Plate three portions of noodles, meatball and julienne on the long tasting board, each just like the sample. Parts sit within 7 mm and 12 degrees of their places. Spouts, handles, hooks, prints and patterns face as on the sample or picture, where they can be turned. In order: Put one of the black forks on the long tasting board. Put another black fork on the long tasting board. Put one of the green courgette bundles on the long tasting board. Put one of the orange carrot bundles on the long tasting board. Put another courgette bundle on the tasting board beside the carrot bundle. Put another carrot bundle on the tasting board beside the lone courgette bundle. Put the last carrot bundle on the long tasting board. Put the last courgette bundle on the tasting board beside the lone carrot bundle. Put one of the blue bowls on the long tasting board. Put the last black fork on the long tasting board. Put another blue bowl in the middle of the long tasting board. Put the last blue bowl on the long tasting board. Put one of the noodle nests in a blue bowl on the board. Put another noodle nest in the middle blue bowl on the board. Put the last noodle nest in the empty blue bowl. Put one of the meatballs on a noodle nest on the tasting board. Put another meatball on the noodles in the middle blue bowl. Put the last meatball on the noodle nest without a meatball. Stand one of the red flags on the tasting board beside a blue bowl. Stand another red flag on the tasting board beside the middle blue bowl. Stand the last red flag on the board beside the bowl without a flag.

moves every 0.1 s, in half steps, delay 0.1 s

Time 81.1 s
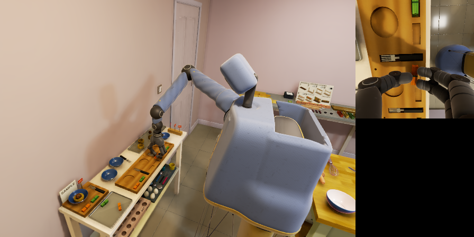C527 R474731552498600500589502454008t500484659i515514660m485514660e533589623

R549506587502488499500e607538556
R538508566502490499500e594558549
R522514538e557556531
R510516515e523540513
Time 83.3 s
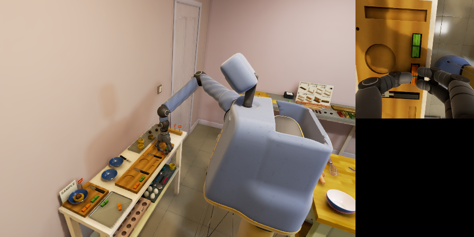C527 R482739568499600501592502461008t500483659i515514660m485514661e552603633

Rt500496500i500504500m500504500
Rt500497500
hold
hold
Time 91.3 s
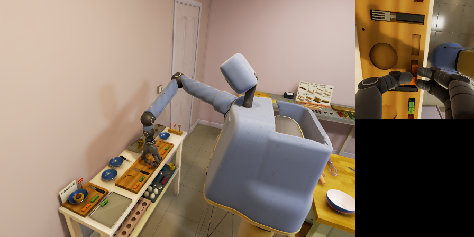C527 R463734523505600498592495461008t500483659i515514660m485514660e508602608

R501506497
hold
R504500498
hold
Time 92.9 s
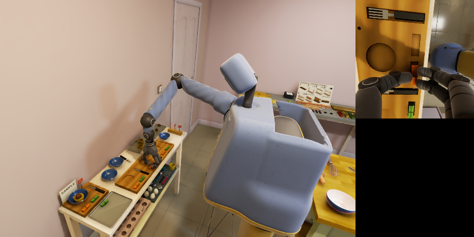C527 R464736523505600498592495461008t500483659i515514660m485514660e507603608

R502516499
R501510497t500504498i500498500m500498499
R501504497t500501499i500499500m500499500
Rt500499500i500501500m500501500
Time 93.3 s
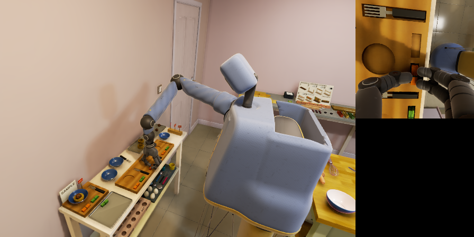C527 R464739523505600498592495461008t500484659i515514660m485514660e507605608

Rt500497500i500502500m500502500
Rt500496500i500504500m500504500
hold
Rt500499500
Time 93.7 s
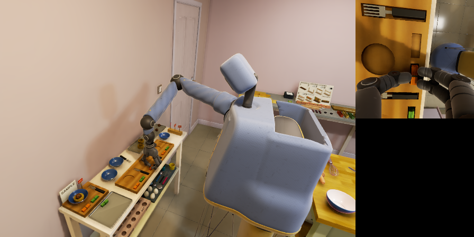C527 R464739523505600498592495461014t500480659i515517660m485517661e507605608

hold
hold
hold
R501480497
R497462490
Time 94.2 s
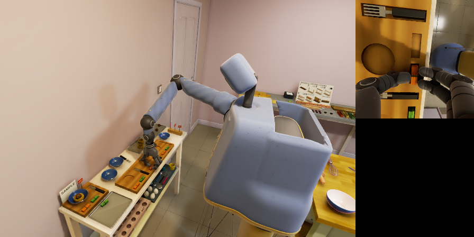C527 R464738523505600498592495461016t500480659i515518661m485518661e507605608

R478450467500502500500
R455452438501504502500e452474453
R436464414501504502500e432480432
R426476404501506502500
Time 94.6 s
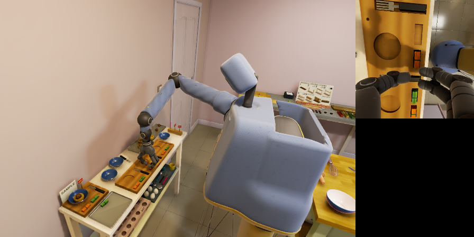C527 R455729512504600498591496459016t500480659i515518661m485518661e498599599

R423486398501506502500
R423490398502506504500
R426494399502506504500e430508408
R426496399502506504500e434506402
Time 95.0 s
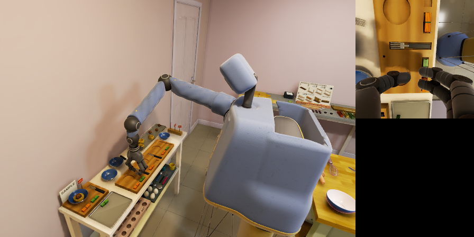C527 R438727491503600499589497455016t500480659i515518661m485518661e482600579

R425498397500504504500e439506399
R424500396500504504500
R425502397500506504500
R426504399502506504500
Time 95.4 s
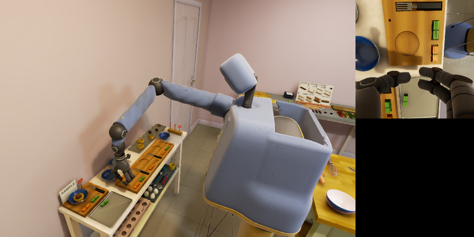C527 R421727469501600500588499452016t500480659i515518661m485518661e469602557

R428508403503506505500
R430512408501506506500
R444520425e474520414
R460524446500502504500e482522432
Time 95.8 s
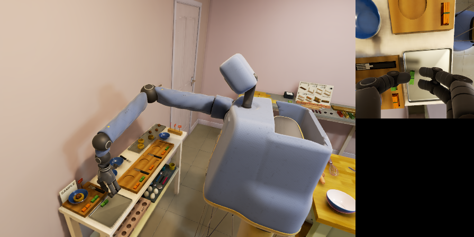C527 R407730450500600501586500448016t500480659i515518661m485518661e462606535

R478524471
R493520490
R500514500
R503506501
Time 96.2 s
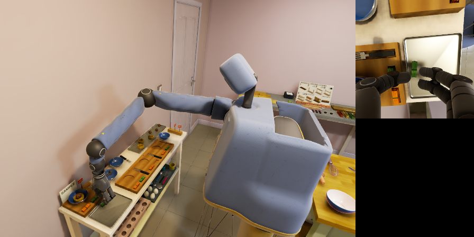C527 R404735447499600501585502448016t500480659i515518661m485518661e460609530

R503502501500500500500
R502500499
hold
hold
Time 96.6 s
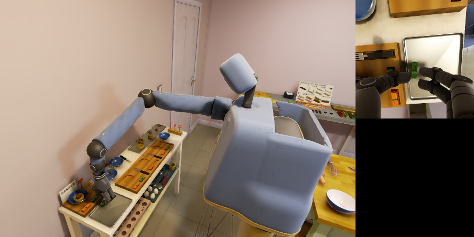C527 R404736447499600501585502448016t500480659i515518661m485518661e460610530

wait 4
R502498499
hold
hold
hold
R502514499
R502528499
R504532498
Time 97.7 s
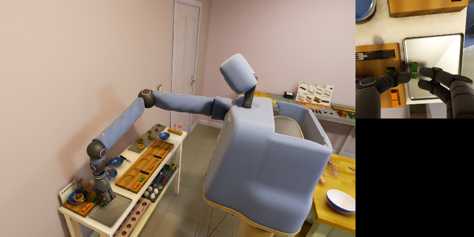C527 R404738447499600501585501448016t500480659i515518661m485518661e460612530

R504524498
R504514498
hold
hold
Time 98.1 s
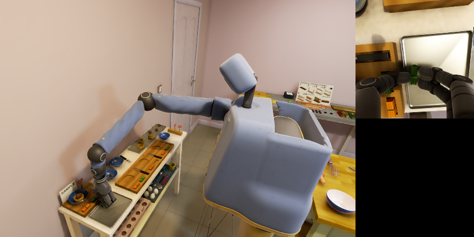C527 R404742447499600501585502448015t500480659i515518661m485518661e460614529

Rt500505500i500495500m500495500
Rt500506500m500494500
Ri500494500
Rt500504499i500494499m500494499
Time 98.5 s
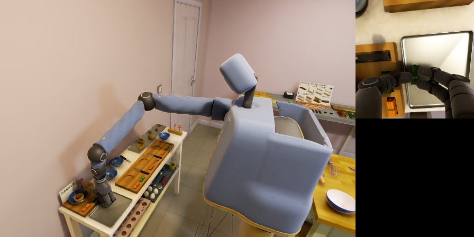C527 R404742447498600501585502448008t500484660i515514661m485514661e460614529

Rt500501498i500498498m500498498
Rt500503497i500498498m500497498
Rt500504497i500498498
Ri500497499
hold
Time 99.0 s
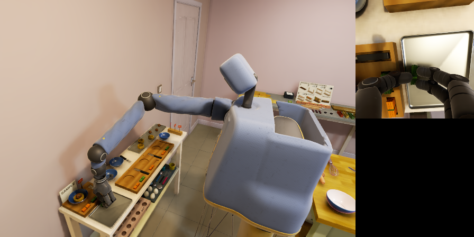C527 R404742447499600501585502448007t500483659i515513660m485513660e460614529

hold
R502480499
R506462506
R525452534
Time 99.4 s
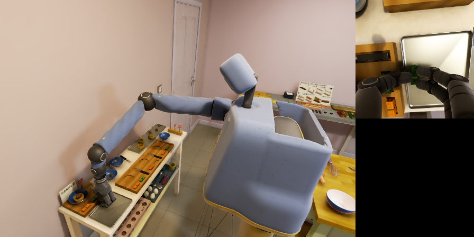C527 R404740447498600501585502448007t500483659i515513660m485513661e460612531

R547454563500498500500e521464577
R563460589500496500500e531462601
R573472599499494498500e539472611
R575484603e545486614
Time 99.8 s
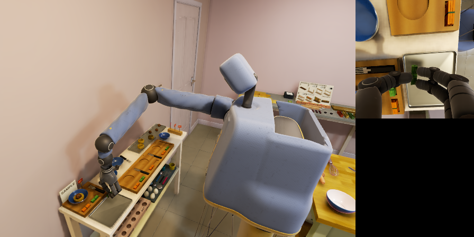C527 R414732462498600501586502450007t500483659i515513661m485513661e467604551

R575490603501496497500e549488610
R577496602501494497500e554490605
R577494602502494499500e558486600
R575496603502496499500
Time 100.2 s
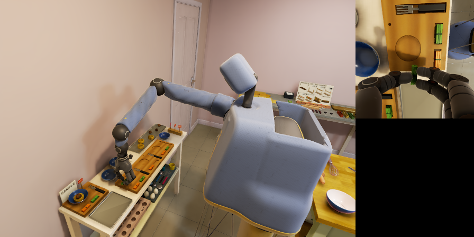C527 R430730484498600500588502453007t500483659i515513661m485513661e479601574

R577498602501496497500
R574498601501496497500
R574500601501496497500e580494595
R576500600501494497500e586492593
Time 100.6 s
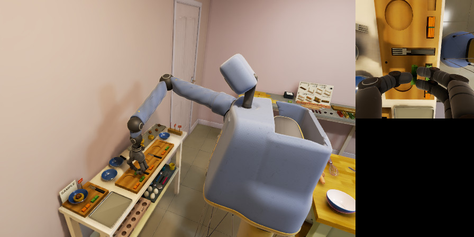C527 R447730506498600500590502456007t500483659i515513661m485513661e495600595

R576498600502494499500e591494590
R574502596502496499500e592498583
R570506592500496500500e595504576
R558508578
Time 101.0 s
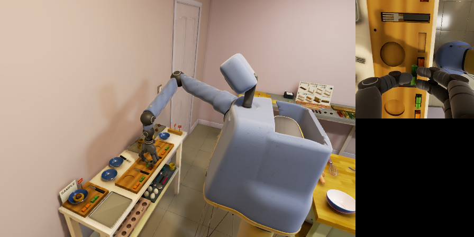C527 R462731528498600501591502459007t500483659i515513661m485513661e515599613

R544508558501498497500
R525514530501498497500
R509516509
R500512500
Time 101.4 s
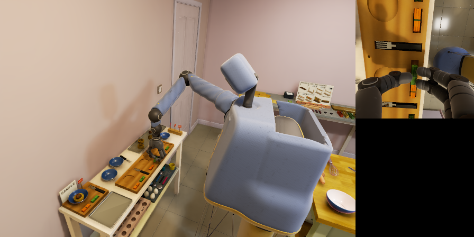C527 R470734538498600500592501461007t500483659i515513661m485513661e523601619

R501506497
hold
hold
hold
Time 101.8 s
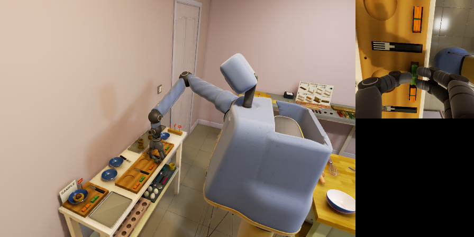C527 R471735539499600500592501461007t500483659i515513661m485513661e523602619

R499498498
hold
hold
hold
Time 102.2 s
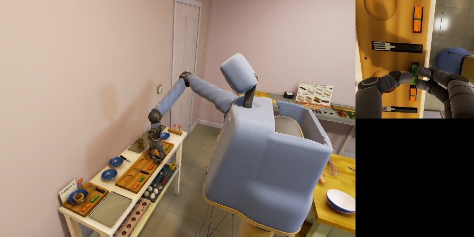C527 R470736539499600500592501461007t500483659i515513661m485513661e523602619

hold
R503496496
R502496495
hold
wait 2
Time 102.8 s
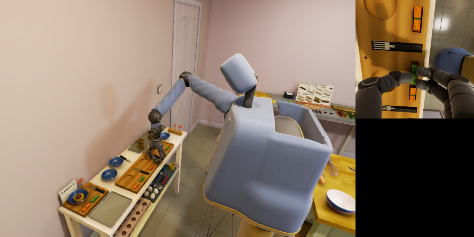C527 R470735538499600500592501461007t500483659i515513661m485513661e523602619

R500506500
R501516502
R503516501
R502510499
R501504497t500501500i500499500m500499500
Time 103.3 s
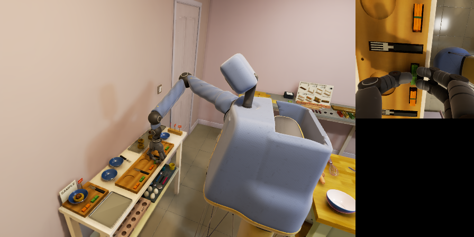C527 R470738539499600500592501461007t500483659i515513661m485513661e523604619

Rt500499500i500501500m500501500
Rt500498500i500502500m500502500
R501498497t500496500i500504500m500504500
Rt500497500i500505500m500505500
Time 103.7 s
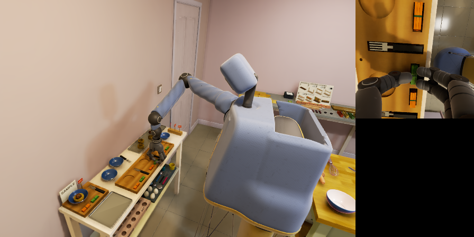C527 R470739539499600500592501461010t500482659i515514661m485514661e523604619

Rt500499500
hold
hold
hold
R501480497m500500499e502482499
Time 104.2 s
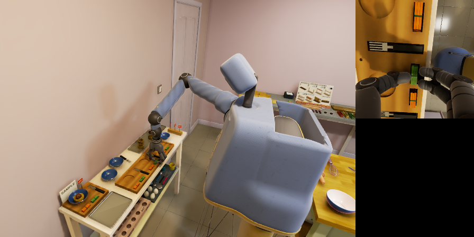C527 R470739539499600500592501461016t500480659i515518661m485518661e523605619

R496460497501504502500e504470498
R472442494501522502500e500470496
R449440493502542499500t500496499i500504499m500504500e484476486
R424450493501556497500t500488501i500512499m500512500e470480478
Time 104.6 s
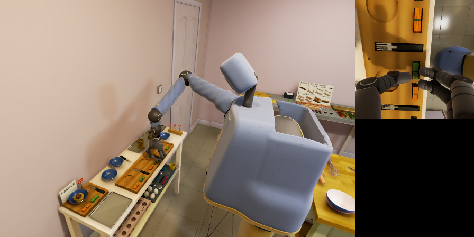C527 R466731539498600501587502451016t500480659i515519661m485518660e521598617

R411468491499564498500t500483504i500520506m500520507e459492470
R408484490500568500500t500482512i500520516m500520516
R407486491501570502500t500474516i500525516m500526516
R409494492500570500500t500473512i500527510m500527510
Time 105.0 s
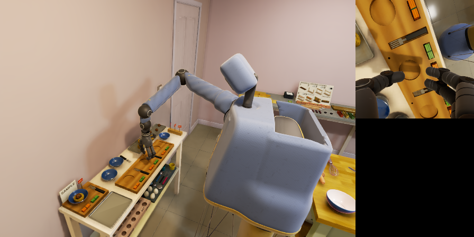C527 R448725537499600501555501417059t500460668i515541672m485541672e512598610

R409494492500570500500t500477505i500521503m500521503e453518464
R409498492501568502500t500488501e451516458
R408498490501568502500e450500454
R409498492501570502500t500499500e446492445
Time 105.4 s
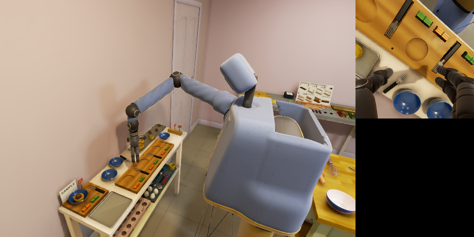C527 R428724536500600500506500400109t500433677i515565678m485565678e501599601

R409496492501570502500e450504449
R411498491501568502500e451526451
R414504492501566502500e453530450
R424504493501558502500e456506447
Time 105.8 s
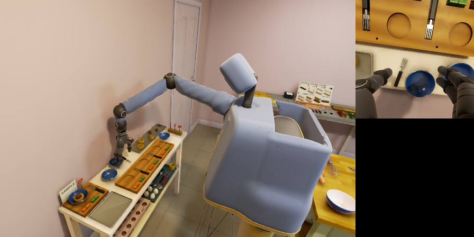C527 R408724535501600500456500410110t500433677i515566678m485566678e490602590

R440508494501546502500e464500454
R463510495502528504500
R486516496502512504500t500498500i500502500m500502500
R497512499
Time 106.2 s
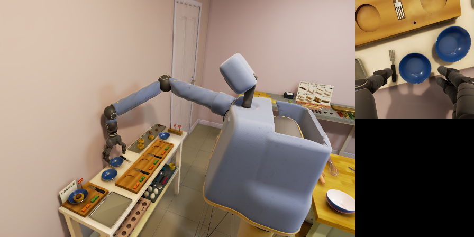C527 R397727534501600500432500427111t500433677i515566678m485566678e485602584

hold
hold
R503496496500500500500
hold
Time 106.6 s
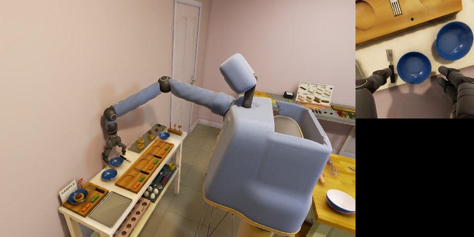C527 R397728534500600500432500427114t500431677i515567678m485567678e485603584

hold
hold
R504514498
R504530498
R504536498
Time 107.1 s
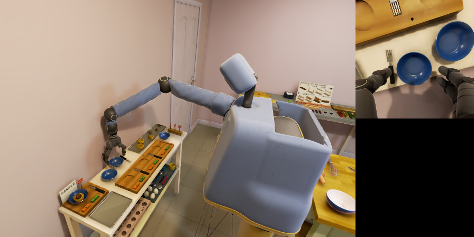C527 R397732534500600500432500427114t500431677i515567678m485567678e485605584

R504532498
R503528496
R501520497
R501510497
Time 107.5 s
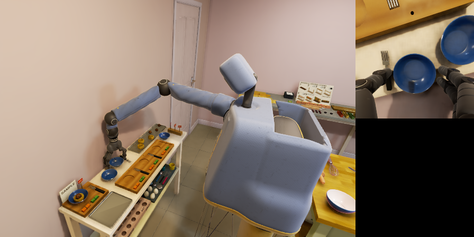C527 R397738534500600500432500427114t500431677i515567678m485567678e484609583

hold
hold
Rt500506500i500495500m500495500
Rt500513500i500487500m500487500
Rt500506500i500499500m500499500
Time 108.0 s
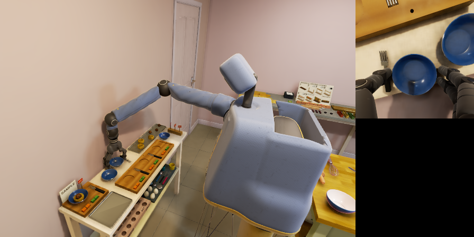C527 R397739534500600500432500427108t500434677i515565678m485565678e484610583

Rt500504500i500497500m500497500
Rt500496500i500496500m500496500
Rt500504500m500495500
Rt500502499i500495500m500495500
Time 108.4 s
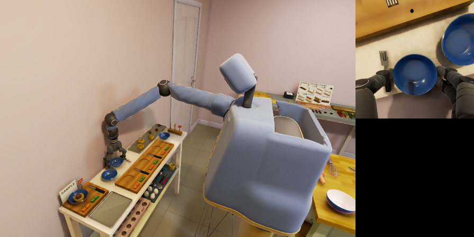C527 R397739534500600500432500427097t500438677i515558678m485558678e484610583

Rt500504499
Rt500505500i500494500m500494500
Rt500513500i500488500m500488500
Rt500520499i500483499m500483499
Rt500519499i500485499m500485499
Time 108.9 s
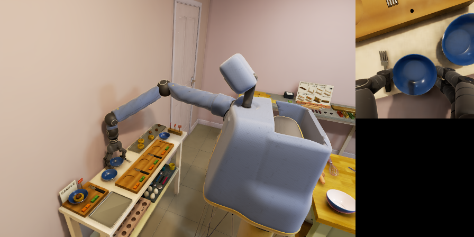C527 R397739534500600500432500427091t500442676i515555678m485555678e484610583

Ri500485499m500485499
Rt500516499i500486499m500486499
Rt500513500i500488500m500488500
R501494497t500511500i500490500m500490500
R501480497t500510500i500491500m500491500
R505464493t500509500e501478502
R522448473i500491500m500491500e503468501
